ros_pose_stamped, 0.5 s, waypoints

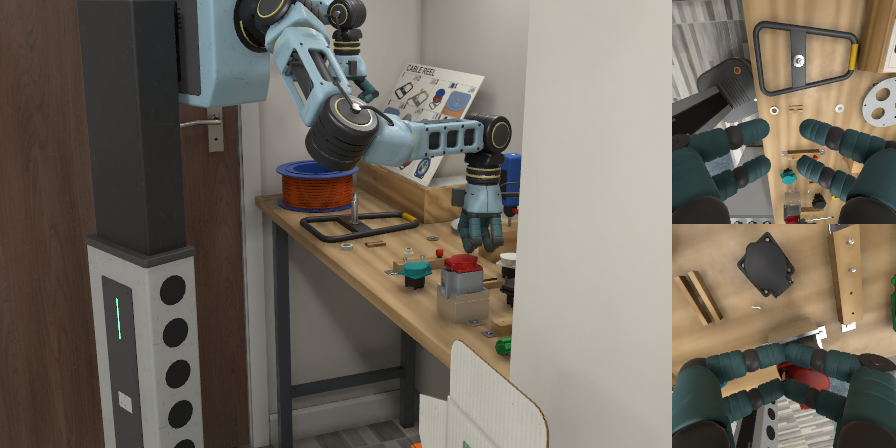R 276 -504 103, -6 -2 -100, -65 -76 5, 0, tips 19 -6 108, 19 8 109, -19 6 110, -19 -7 110. L 439 -15 290, 0 1 -100, 89 -46 0, 22, tips 19 19 109, 19 -19 109, -19 -19 109, -19 19 109. Base. Camera -914 -1341 575, 68 68 -28, 71 -71 -1
right_pose: {position: {x: 0.2755, y: -0.5041, z: 0.1031}, orientation: {x: 0.938, y: -0.346, z: -0.023, w: 0.019}}
right_gripper: {position: 0.0000}
right_thumb: {thumb_x: 0.0186, thumb_y: -0.0057, thumb_z: 0.1084}
right_index: {index_x: 0.0186, index_y: 0.0076, index_z: 0.1085}
right_middle: {middle_x: -0.0186, middle_y: 0.0062, middle_z: 0.1097}
right_ring: {ring_x: -0.0186, ring_y: -0.0070, ring_z: 0.1100}
left_pose: {position: {x: 0.4394, y: -0.0148, z: 0.2896}, orientation: {x: -0.854, y: -0.521, z: -0.002, w: 0.002}}
left_gripper: {position: 0.0219}
left_thumb: {thumb_x: 0.0186, thumb_y: 0.0193, thumb_z: 0.1091}
left_index: {index_x: 0.0186, index_y: -0.0189, index_z: 0.1088}
left_middle: {middle_x: -0.0186, middle_y: -0.0191, middle_z: 0.1090}
left_ring: {ring_x: -0.0186, ring_y: 0.0189, ring_z: 0.1090}
base: {forward: 0.0000, left: 0.0000, turn_left: 0.000}

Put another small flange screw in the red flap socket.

right_pose: {position: {x: 0.2759, y: -0.5033, z: 0.1010}, orientation: {x: 0.938, y: -0.346, z: -0.023, w: 0.019}}
right_thumb: {thumb_x: 0.0186, thumb_y: -0.0043, thumb_z: 0.1073}
right_index: {index_x: 0.0186, index_y: 0.0063, index_z: 0.1075}
right_middle: {middle_x: -0.0186, middle_y: 0.0025, middle_z: 0.1073}
right_ring: {ring_x: -0.0186, ring_y: -0.0041, ring_z: 0.1077}
left_pose: {position: {x: 0.4396, y: -0.0149, z: 0.2896}, orientation: {x: -0.854, y: -0.521, z: -0.002, w: 0.003}}
left_gripper: {position: 0.0222}
left_thumb: {thumb_x: 0.0186, thumb_y: 0.0195, thumb_z: 0.1089}
left_middle: {middle_x: -0.0186, middle_y: -0.0194, middle_z: 0.1088}
left_ring: {ring_x: -0.0186, ring_y: 0.0190, ring_z: 0.1089}
